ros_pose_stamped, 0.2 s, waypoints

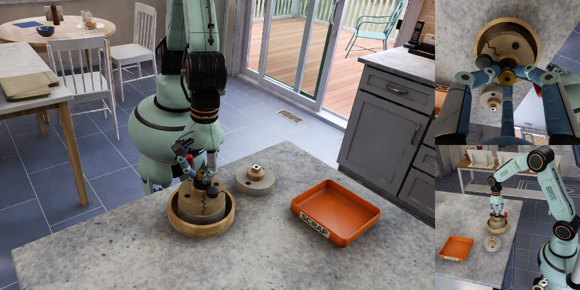R 442 -201 134, -1 0 -100, -99 17 1, 27, tips 0 -21 147, 19 11 147, -18 11 147. Base. Camera 960 -570 617, -66 52 -53, 60 80 5
pose: {position: {x: 0.4421, y: -0.2012, z: 0.1342}, orientation: {x: 0.643, y: -0.766, z: -0.004, w: 0.002}}
gripper: {position: 0.0270}
thumb: {thumb_x: 0.0000, thumb_y: -0.0213, thumb_z: 0.1474}
index: {index_x: 0.0189, index_y: 0.0106, index_z: 0.1469}
middle: {middle_x: -0.0184, middle_y: 0.0110, middle_z: 0.1473}
base: {forward: 0.0000, left: 0.0000, turn_left: 0.000}

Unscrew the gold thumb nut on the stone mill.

pose: {position: {x: 0.4413, y: -0.2009, z: 0.1343}, orientation: {x: 0.808, y: -0.590, z: -0.003, w: 0.003}}
gripper: {position: 0.0098}
thumb: {thumb_x: 0.0000, thumb_y: -0.0111, thumb_z: 0.1436}
index: {index_x: 0.0089, index_y: 0.0050, index_z: 0.1425}
middle: {middle_x: -0.0076, middle_y: 0.0042, middle_z: 0.1424}
base: {forward: -0.0006, left: 0.0003, turn_left: 0.000}
